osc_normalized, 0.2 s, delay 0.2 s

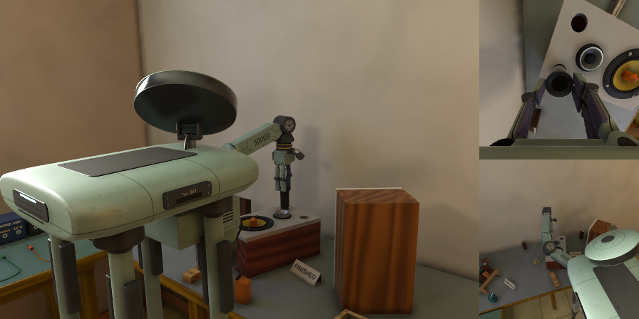R 780 178 253, 0 0 -100, -99 -11 0, 48. Base. Camera -483 -776 701, 71 67 -21, 68 -73 -3

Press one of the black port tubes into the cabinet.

[0.001, 0.001, -0.047, 0.000, 0.000, 0.000, 0.36, 0.000, 0.000, 0.000]
